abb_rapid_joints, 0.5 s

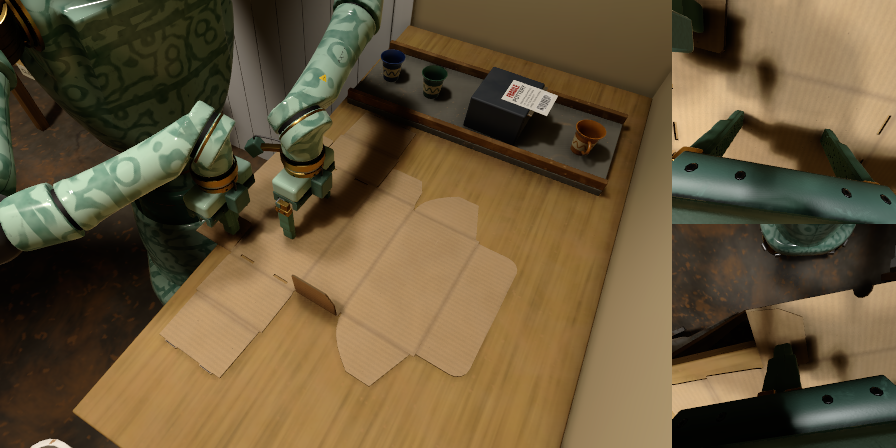R joints 78 35 -78 115 113 -120 107, 431 -125 21, 0 -1 -100, -19 98 -1, 0. L joints 102 6 -107 81 120 -87 109, 504 -10 15, 0 0 -100, -16 99 0, 99. Torso joints 266. Base. Camera 882 -354 669, -40 44 -81, 74 67 0
T_ROB_R: MoveAbsJ [77.7,34.9,-77.7,114.9,112.9,-119.7,106.7], vmax, fine, tool0;
T_ROB_R: g_MoveTo 0.0;
T_ROB_L: MoveAbsJ [102.0,6.1,-107.3,80.9,119.6,-87.1,108.5], vmax, fine, tool0;
T_ROB_L: g_MoveTo 99.5;
Set_torso [266.4];
Set_base [0.0,0.0,0.0];

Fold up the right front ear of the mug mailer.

T_ROB_R: MoveAbsJ [85.7,31.2,-78.4,110.6,121.0,-121.8,108.3], vmax, fine, tool0;
T_ROB_R: g_MoveTo 49.1;
T_ROB_L: MoveAbsJ [104.7,12.4,-107.2,87.3,120.6,-87.9,108.5], vmax, fine, tool0;
T_ROB_L: g_MoveTo 58.2;
Set_base [0.1,0.2,0.0];
